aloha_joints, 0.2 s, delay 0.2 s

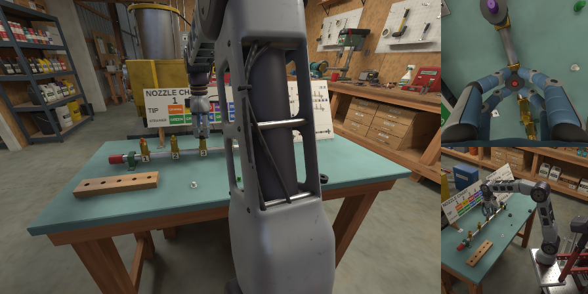R joints 30 18 91 -1 72 -162, 781 -273 107, -1 -1 -100, -67 75 0, 10, tips 19 -12 146, 18 13 146, -18 13 146, -18 -12 146. Torso joints 225. Base. Head -47 27. Camera 312 123 366, 61 -65 -46, -73 -68 0
[0.526, 0.308, 1.582, -0.018, 1.254, -2.822, 0.08, 0.019, -0.012, 0.146, 0.018, 0.013, 0.146, -0.018, 0.013, 0.146, -0.018, -0.012, 0.146, 0.225, 0.000, 0.000, 0.000, -0.818, 0.480]

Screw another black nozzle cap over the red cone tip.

[0.527, 0.311, 1.586, -0.018, 1.246, -2.822, 0.00, 0.018, -0.002, 0.141, 0.020, -0.003, 0.138, -0.016, -0.004, 0.138, -0.016, 0.005, 0.138, 0.225, 0.000, 0.000, 0.000, -0.817, 0.480]
